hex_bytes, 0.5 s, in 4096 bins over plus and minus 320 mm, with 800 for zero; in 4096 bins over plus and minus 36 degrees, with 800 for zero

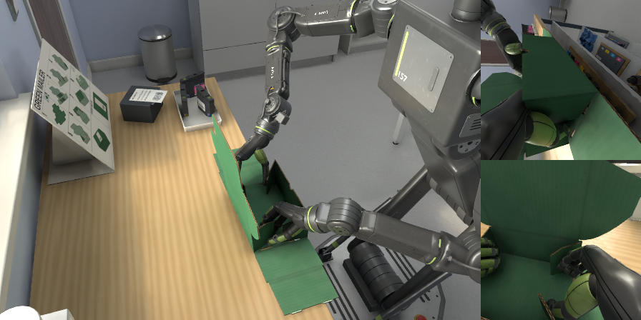R 25 800 801, 15 82 -56, -97 0 -26, 52, tips 15 13 124, 21 80 125, 4 81 125, -12 82 122, -27 84 109. L 64 820 632, -65 73 -20, 30 1 -95, 0, tips 17 -39 124, 21 -54 126, 4 -51 124, -13 -47 121, -27 -48 109. Base. Camera 1641, -1 66 75, 100 1 0

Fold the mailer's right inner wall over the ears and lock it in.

61F81E62A7BE6C25416F27FD7FD7FA7FD8098008008008008008008008008008008007FC7FE800800800FFF800800800800800800800800800800800800800800800800800800
